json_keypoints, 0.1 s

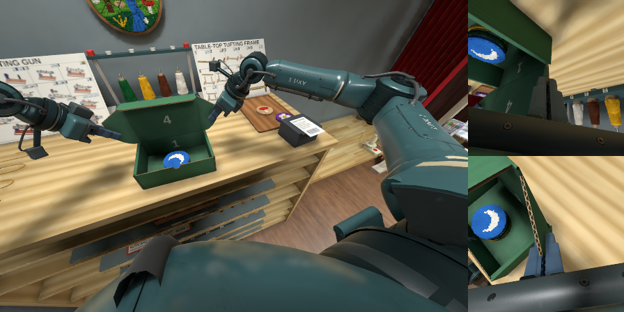R 566 -150 144, 41 47 -78, 80 -59 7, 2. L 584 150 144, 36 -50 -79, 86 51 7, 2. Base. Camera 103 -32 429, 65 -28 -71, -39 -92 0
{"right": {"points": [516.4, -206.6, 237.8, 557.0, -143.8, 143.2, 574.9, -157.0, 144.7]}, "left": {"points": [540.3, 210.0, 237.8, 593.3, 155.5, 144.3, 574.1, 144.3, 142.7]}, "base": [0.0, 0.0, 0.000]}

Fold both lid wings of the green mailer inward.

{"right": {"points": [495.6, -186.0, 233.0, 548.5, -133.0, 138.5, 563.3, -151.3, 139.5]}, "left": {"points": [518.3, 191.3, 235.0, 583.4, 150.5, 142.0, 566.9, 133.7, 140.8]}, "base": [-0.1, -0.1, 0.000]}
